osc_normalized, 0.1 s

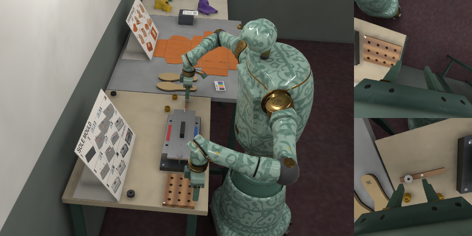R 341 -334 67, 0 0 -100, 22 98 0, 48. L 440 445 173, 1 0 -100, 13 99 1, 59. Base. Camera 674 1403 1262, -13 -78 -61, -99 13 4

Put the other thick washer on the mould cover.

[0.000, -0.015, -0.064, 0.000, 0.000, 0.000, 0.13, 0.000, 0.000, 0.000, 0.000, 0.000, 0.000, -0.07, 0.000, 0.000, 0.000]
